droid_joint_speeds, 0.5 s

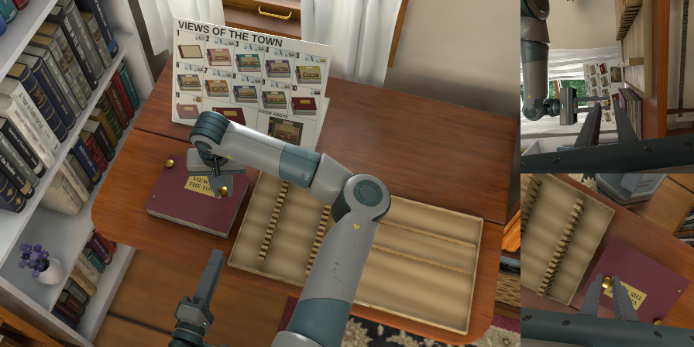R joints 81 47 -73 99 -94 101 -111, 623 -275 101, 0 0 -100, 31 95 0, 21. L joints 19 2 -74 123 -42 -57 -39, 462 -212 94, 80 -60 1, -3 -6 -100, 24. Torso joints 573. Base. Camera -27 -204 1305, 48 -12 -87, -32 -94 -4

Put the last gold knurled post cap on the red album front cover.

[0.08, -0.54, -0.11, -0.48, -0.06, -0.04, -0.66, 1.00, 0.00, 0.00, 0.00, 0.00, 0.00, -0.01, 0.00, 0.81, -0.002, 0.000, 0.000, 0.000]
